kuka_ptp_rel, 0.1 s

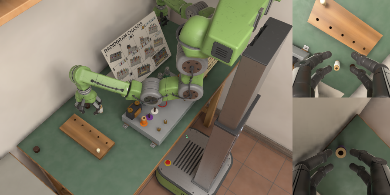R joints 19 24 36 26 148 91 -89, 615 -403 50, 12 -12 -99, -73 -69 0, 36, tips 19 -26 147, 18 26 147, -18 26 147, -18 -26 147. L joints 30 -6 59 56 124 142 -57, 463 415 147, -1 0 -100, 88 48 -1, 42, tips 18 29 147, 18 -29 147, -18 -29 146, -18 28 147. Torso joints 822. Base. Camera -219 904 1341, 34 -48 -81, -81 -59 1

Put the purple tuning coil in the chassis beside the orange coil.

L: GRIP(42.0)
